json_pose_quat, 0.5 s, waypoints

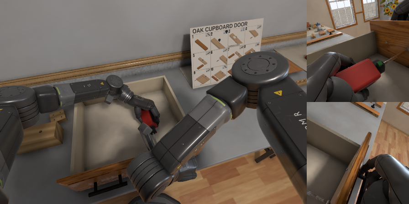R 257 -51 76, 20 8 -98, 37 -93 0, 57, tips 14 -5 124, 14 90 125, 7 45 63, -11 43 56, -22 42 51. L 415 50 41, -47 -33 -82, -10 94 -33, 15, tips 21 -32 123, 24 -74 126, 5 -49 111, -10 -37 102, -22 -40 100. Base. Head 5 48. Camera 90 9 582, 64 6 -77, 9 -100 0
{"right": {"position": [0.257, -0.051, 0.076], "rotation": [0.021, -0.976, -0.188, -0.109], "gripper": 0.057, "thumb": [0.014, -0.005, 0.124], "index": [0.014, 0.090, 0.125], "middle": [0.007, 0.045, 0.063], "ring": [-0.011, 0.043, 0.056], "little": [-0.022, 0.042, 0.051]}, "left": {"position": [0.415, 0.050, 0.041], "rotation": [0.248, 0.007, -0.953, 0.173], "gripper": 0.015, "thumb": [0.021, -0.032, 0.123], "index": [0.024, -0.074, 0.126], "middle": [0.005, -0.049, 0.111], "ring": [-0.010, -0.037, 0.102], "little": [-0.022, -0.040, 0.100]}, "base": [0.000, 0.000, 0.000], "head": [0.087, 0.838]}

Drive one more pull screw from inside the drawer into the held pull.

{"right": {"position": [0.259, -0.050, 0.077], "rotation": [0.024, -0.976, -0.187, -0.111], "gripper": 0.042, "thumb": [0.018, 0.023, 0.125], "index": [0.017, 0.063, 0.124], "little": [-0.021, 0.041, 0.051]}, "left": {"position": [0.411, 0.047, 0.041], "rotation": [0.247, 0.004, -0.953, 0.172], "gripper": 0.001, "thumb": [0.019, -0.056, 0.114], "index": [0.023, -0.063, 0.125], "middle": [0.005, -0.043, 0.107], "ring": [-0.010, -0.032, 0.095], "little": [-0.020, -0.038, 0.099]}}
